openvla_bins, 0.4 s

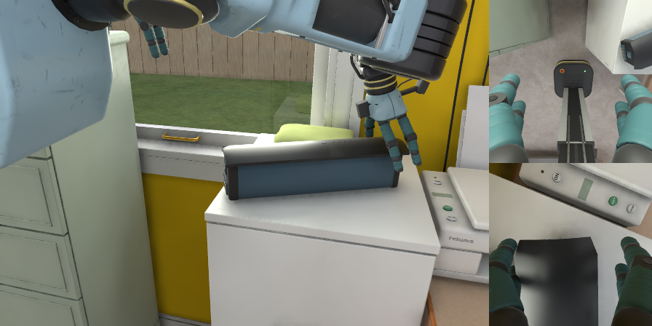R 306 -28 819, 31 85 42, 12 40 -91, 112, tips 18 -69 130, 19 66 131, -19 66 131, -19 -71 129. L -220 -217 745, 0 92 40, 96 10 -24, 112, tips 19 66 131, 19 -66 131, -19 -66 131, -19 66 131. Camera 383, 0 -92 -40

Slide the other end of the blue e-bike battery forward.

126 151 75 128 165 143 255 128 129 129 128 128 128 128 128 128 128 131 129 129 128 127 128 128 128 255 128 128 128 128 128 128 128 128 128 128 128 128
